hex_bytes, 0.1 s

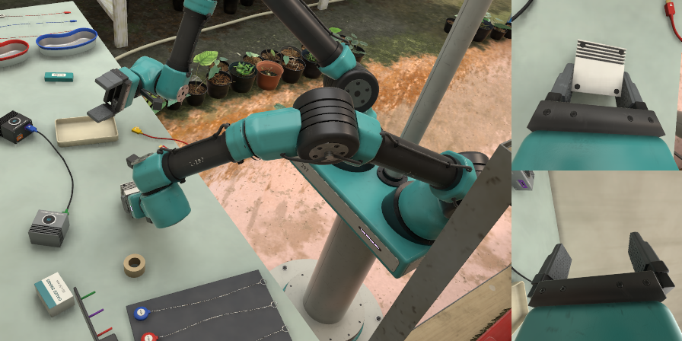R -262 754 954, -49 -13 -86, 26 -97 0, 94. L -142 914 794, -39 67 63, 86 1 52, 65. Camera 956, 11 70 71, 99 -15 0

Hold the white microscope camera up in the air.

80E7F17EB7A78A574C0008EB7FF7707C88757D66AA
